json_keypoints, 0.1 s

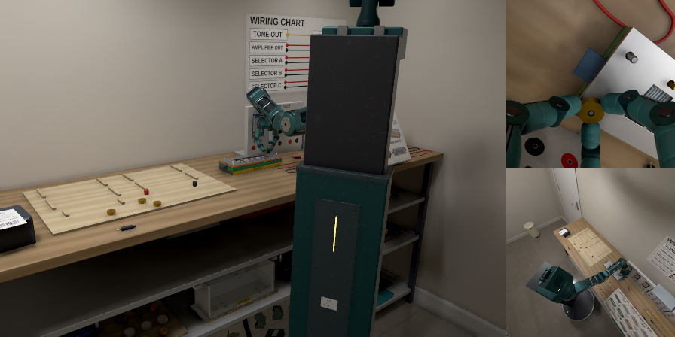R 448 449 58, 0 0 -100, -91 41 0, 21, tips 0 -19 151, 17 10 151, -15 9 152. Base. Camera -1172 -204 503, 87 39 -29, 41 -91 2
{"arm": {"points": [447.3, 449.3, 178.3, 466.3, 440.8, 58.3, 428.7, 457.8, 58.3], "thumb": [0.0, -19.0, 150.6], "index": [17.3, 10.0, 151.0], "middle": [-15.3, 8.9, 151.7]}, "base": [0.0, 0.0, 0.000]}

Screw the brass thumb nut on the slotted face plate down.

{"arm": {"points": [447.3, 448.8, 178.4, 468.4, 449.8, 58.4, 426.2, 447.8, 58.4], "thumb": [0.0, -20.9, 151.1], "index": [18.0, 10.8, 150.9], "middle": [-14.7, 7.9, 150.5]}}
